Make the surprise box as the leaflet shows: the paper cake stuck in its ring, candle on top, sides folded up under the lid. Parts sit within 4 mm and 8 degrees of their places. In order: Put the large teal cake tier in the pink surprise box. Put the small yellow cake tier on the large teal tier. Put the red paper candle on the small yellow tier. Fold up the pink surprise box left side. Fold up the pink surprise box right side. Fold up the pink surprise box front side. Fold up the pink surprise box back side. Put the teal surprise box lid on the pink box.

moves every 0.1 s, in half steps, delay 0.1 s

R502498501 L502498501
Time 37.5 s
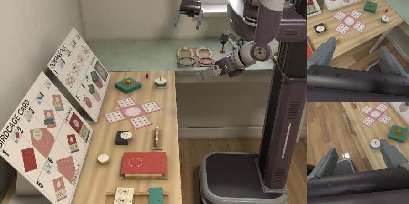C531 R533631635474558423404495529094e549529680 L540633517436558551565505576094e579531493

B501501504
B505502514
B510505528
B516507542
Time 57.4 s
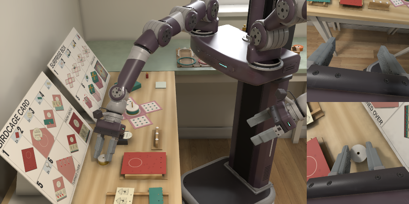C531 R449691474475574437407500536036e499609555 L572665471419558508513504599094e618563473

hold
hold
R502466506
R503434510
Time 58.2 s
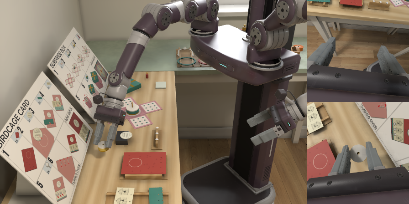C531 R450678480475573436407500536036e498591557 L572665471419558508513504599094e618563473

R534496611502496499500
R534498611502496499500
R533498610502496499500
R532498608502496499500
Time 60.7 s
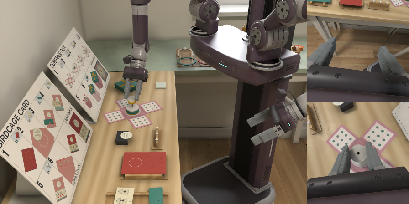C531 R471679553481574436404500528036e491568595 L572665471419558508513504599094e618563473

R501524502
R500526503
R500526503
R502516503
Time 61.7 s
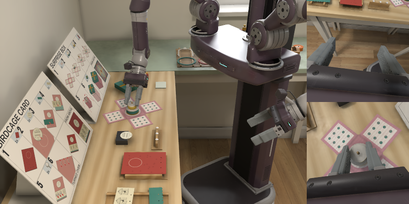C531 R470685553481574435404500528036e488575594 L572665471419558508513504599094e618563473

hold
hold
R501496504
R505480521
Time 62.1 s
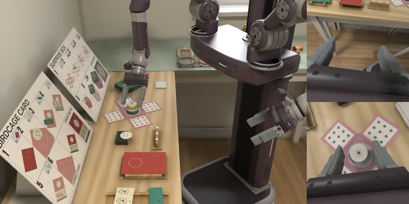C531 R471686553481574436404500528064e488575594 L572665471419558508513504599094e618563473

R512466541
R514462554
R514468564500498500475
R514480581502494499500
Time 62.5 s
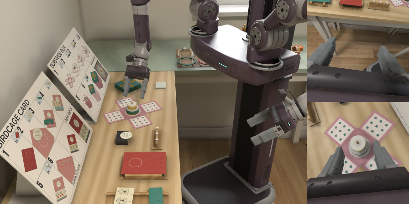C531 R472680560481574436404500528064e490569600 L572665471419558508513504599094e618563473

R516492597503492498500
R518498606504492499500
R519500607504492499500
R519502607504492499500
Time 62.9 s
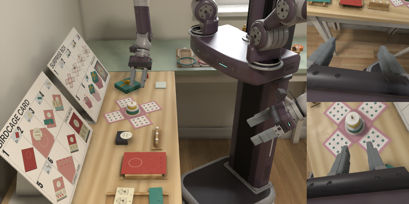C531 R476678581484575436403500524039e489566616 L572665471419558508513504599094e618563473

R519502607504492499500
R519500607506492498500
R520502609506492498500
R520502609506492498500
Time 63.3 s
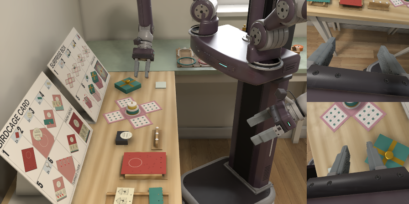C531 R480678603488577437402500518039e491565636 L572665472419558508513505599094e618563473

R519502607506492498500
R518500606506492498500
R517502601506490498500
R515502585
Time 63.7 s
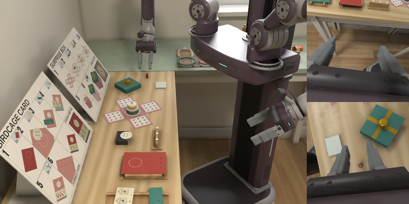C531 R484678625492579439401499513039e497565652 L572665472419558508513505599094e618563473

R514500567503494498500
R507500537
R502500513
hold
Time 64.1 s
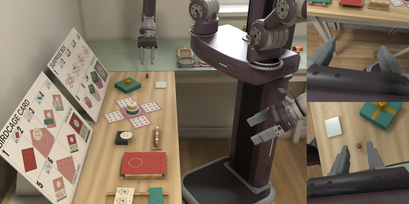C531 R486678636494580440400500509039e501565660 L572664472419558508513505599094e618563473

hold
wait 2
R499502498
hold
hold
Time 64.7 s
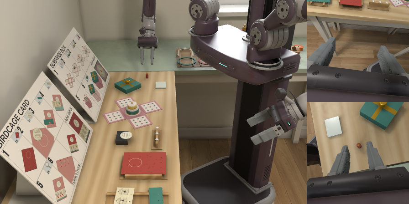C531 R486678636495580440400500509039e501565660 L572665472419558508513505599094e618563473

hold
R499516486
R500534473
R500542473
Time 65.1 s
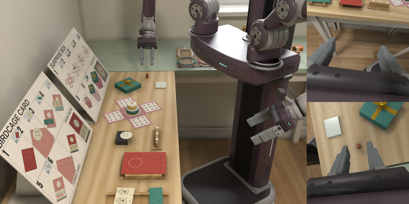C531 R485679635495580440400500509039e500567660 L572665472419558508513505599094e618563473

R499540481501500502500
R499538488
R502536489
R500524493
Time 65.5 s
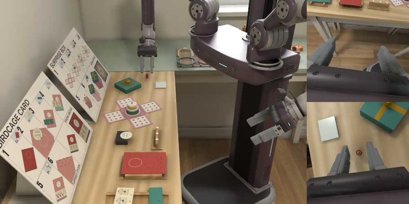C531 R485688630495580440400500509039e496574659 L572665472419558508513505599094e618563473

hold
hold
R501498502500500500470
hold
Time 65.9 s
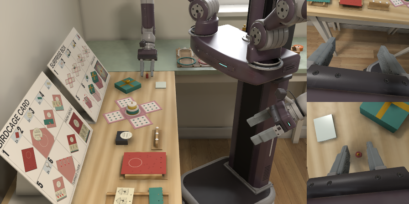C531 R485691629495580441400500509039e495577659 L572665472419558508513505599094e618563473

hold
hold
hold
R500498500500500500496
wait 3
R500470500
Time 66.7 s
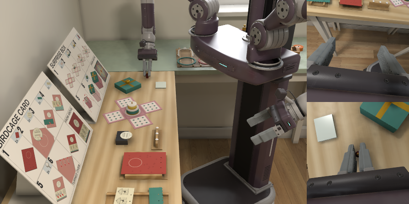C531 R485691629495580440400500509012e495577659 L572665472419558508513505599094e618563473

R498438494
R495426469
R490432443
R484456417497500500500
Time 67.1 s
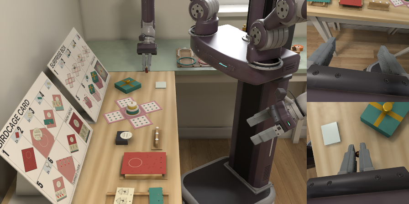C531 R485682627494581441400500509012e497567655 L572665472419558508513505599094e618563473

R481482403
R481494395
R481496395498502501500
R481496395
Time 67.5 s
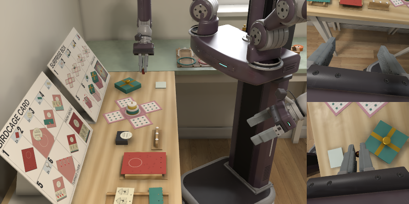C531 R481676608495580441400500509012e493562639 L572665472419558508513505599094e618563473

R481496395e484498413
R481494395e488498412
R482496397e495500415
R481496395497502502500e501504413
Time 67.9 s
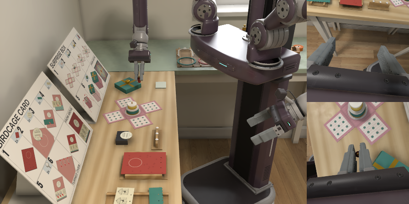C531 R477676586495581441400500510012e490561621 L572665471419558508513505599094e618563473

R481494395e504504418
R482496397e506504419
R484500403
R487506421
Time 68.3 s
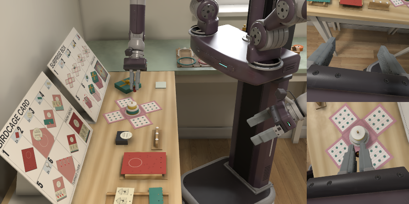C531 R473675565494580441401500510012e490562603 L572665471419558508513505599094e618563473

R490512443
R494510472
R500504493
hold
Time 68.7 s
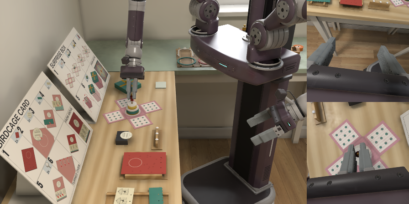C531 R471678552493580441401500510012e491565594 L572665471419558508513504599094e618563473

R501498502
hold
hold
R500498503
R501498504
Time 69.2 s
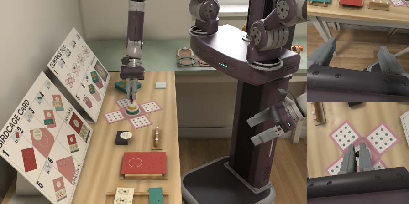C531 R471678552493580440401499511012e491565593 L572665471419558508513504599094e618563473

hold
hold
hold
R500506503
R501514504
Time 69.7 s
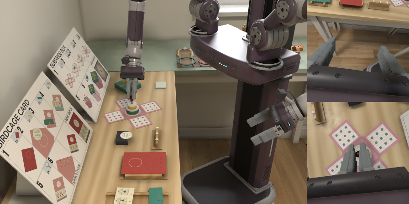C531 R471678552493580440401499511012e491565594 L572665471419558508513504599094e618563473

R501518504
R501518502
R501512502
hold
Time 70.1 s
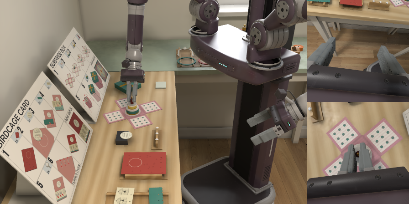C531 R471681552493580440401500511012e489568593 L572665471419558508513505599094e618563473

hold
R500500503
R500500503500500500527
hold
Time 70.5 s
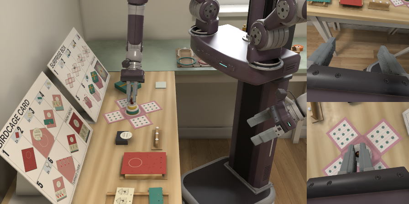C531 R471681552493580440401499511012e489569593 L572665471419558508513504599094e618563473

R501498502
hold
R502494506 L498498507499502498500
R503480520 L475504523496508491500
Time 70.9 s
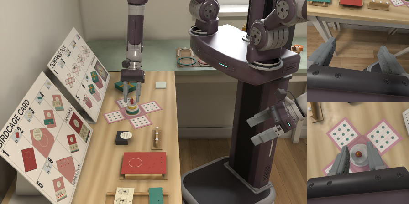C531 R471681552493580440401499511039e489569593 L572665471419558508513505599094e618563473

R501464536 L449510545493514483500
R500462547 L429514562491518477500
R496470550502496499540 L420516570488522474500
R490490544506484498540 L417516573490524475500
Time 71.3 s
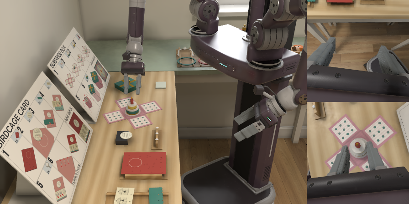C531 R471675560493580440401499511039e491563599 L560667481428568513524507597094e605560473

R485508541510474500540 L415514574491526481500
R480522537511470502515 L415514570493528488500
R478526538511468502500 L413512568494528492500
R477528539513468501500 L411512567495528494500
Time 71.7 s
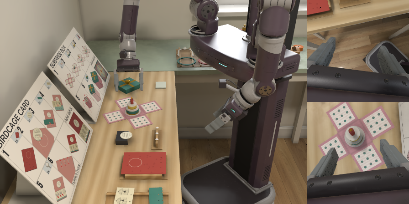C531 R468677568503584445400499492094e487563604 L541671495441578521543509590094e579557479

R477528539514468502500 L409512566498528494500
R477530539512468503500 L408514564498528494500
R480528537511470502500 L409516561498528497500
R482522530508476501500 L406518561496528495500
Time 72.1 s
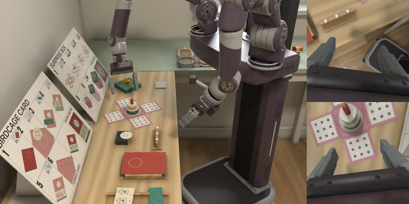C531 R463683575513587453404499472094e482569606 L525674507449581529559508581094e556558491

R486514522507482502500 L405520557495528494500
R495506514504490502500 L406522554496532491500
R501500504 L407524553495534489500
L408528550495534489500
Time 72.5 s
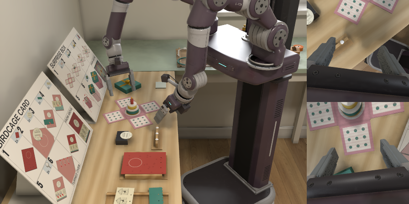C531 R460686580518590460409500458094e479573607 L502679521464585537577505564094e539562504

L410528546495534489500
L423524536494528492500
L442518525495520494500
L465510513498512497500
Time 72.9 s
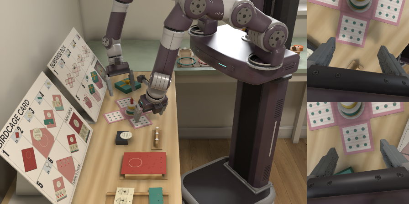C531 R460686580518590460409500459094e479573607 L485685530479589540589501545094e527570514

hold
hold
hold
hold
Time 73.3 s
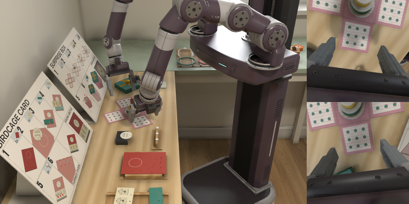C531 R460686580518590460409500459094e479573607 L482686531482590540591500542094e524573516

hold
R503498498 L503496500
hold
hold
hold
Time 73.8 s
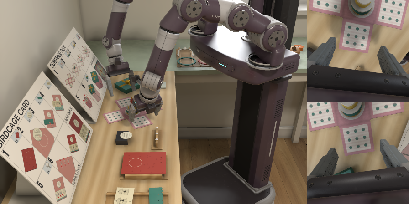C531 R460686579518590460409500459094e479573607 L482686531482590540591500542094e525573516

R505512496 L497514500
R508526494503500500500 L494530502498502501500
R508530494 L494534502
R505522496 L496528501
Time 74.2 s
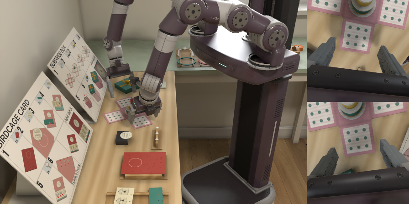C531 R461689579519590460409501459094e478575606 L481689532482590540591500541094e523576516

R503518498 L498522501
R502514499 L501518502500500500500
R503508500 L502510499
L502504499
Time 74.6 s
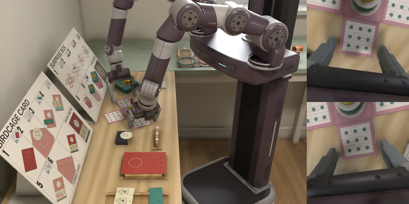C531 R461694578518590461409501458094e477578605 L480694532482590540591500541094e522580516

hold
hold
hold
R503502498500500500483 L502504499500500500483
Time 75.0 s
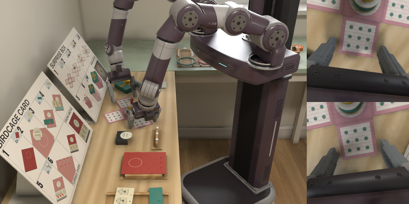C531 R461694578518590461409500459094e477579605 L480694532482590540591501541094e522581516

hold
hold
R502502499
L500504500500498500496
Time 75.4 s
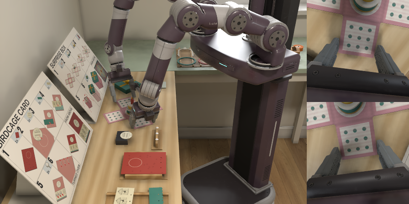C531 R461694578518590461409500459080e477579605 L480694532482590540591501541080e522581516

R502502499500500500496
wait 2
R503494498504500502500 L501496502496500498500
R502484496508500504500 L500486503492500496500
R504474492509500506500 L499476506489500495500
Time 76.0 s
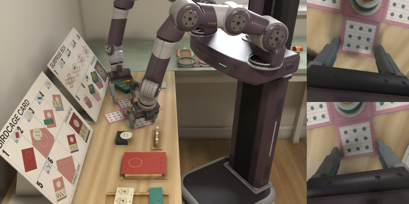C531 R461694578518591462409500459080e477578605 L480694532482591539591501541080e522580516

R507470490508500504500 L498470511491500494500
R509470486504500502500 L498470514
R508472484 L496474515500500500500
R508478484499498498500 L496478515
